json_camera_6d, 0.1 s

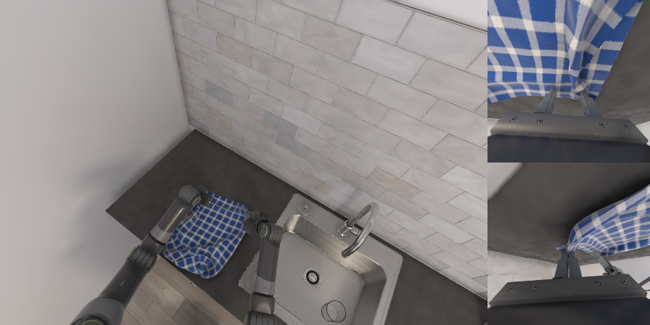R 18 225 1087, -39 -14 91, -87 39 -32, 2. L -180 161 1178, 15 15 98, -90 -38 20, 46. Camera 1267, 6 -56 -83
{"right": {"position": [0.018, 0.225, 1.087], "rotation": [0.310, 0.911, 0.273, -0.865, 0.389, -0.316], "gripper": 0.002}, "left": {"position": [-0.180, 0.161, 1.178], "rotation": [-0.404, 0.911, -0.080, -0.903, -0.383, 0.196], "gripper": 0.046}}

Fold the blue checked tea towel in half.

{"right": {"position": [0.018, 0.226, 1.087], "rotation": [0.310, 0.911, 0.272, -0.866, 0.389, -0.315], "gripper": 0.000}, "left": {"position": [-0.188, 0.152, 1.163], "rotation": [-0.405, 0.911, -0.081, -0.902, -0.384, 0.198], "gripper": 0.043}}
